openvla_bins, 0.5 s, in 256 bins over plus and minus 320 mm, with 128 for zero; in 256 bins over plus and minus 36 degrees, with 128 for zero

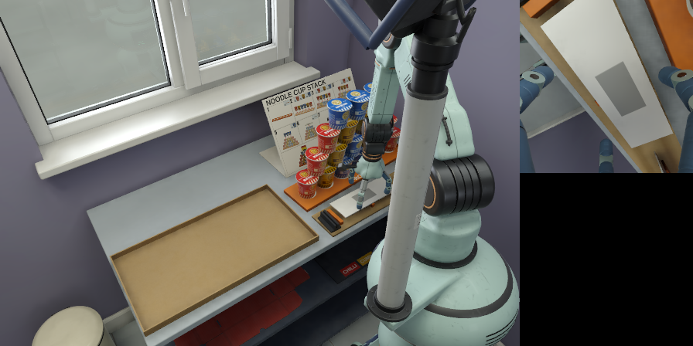R 353 63 1368, 5 76 65, 46 -59 66, 123, tips 0 -70 147, 60 35 147, -60 34 147. Base. Camera 1014, -4 -76 -65

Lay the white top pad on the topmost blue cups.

129 137 135 128 127 127 222 128 128 128 128 128 128 128 128 128 128 128 128
